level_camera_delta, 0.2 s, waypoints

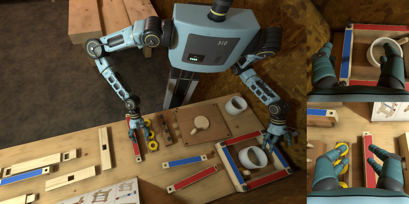R -45 799 222, 17 76 -63, -96 0 -27, 48, tips 19 -32 131, 19 32 131, -19 32 131, -19 -32 131. L 701 751 178, 22 71 -67, -95 0 -31, 112, tips 19 66 131, 19 -66 131, -19 -66 131, -19 66 131. Base. Camera 906, 3 86 50, 100 -4 0

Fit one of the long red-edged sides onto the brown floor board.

R466493525500498500501t500500500i500500500m500500500r500500500 L500500500t500500500r500500500 B500500500
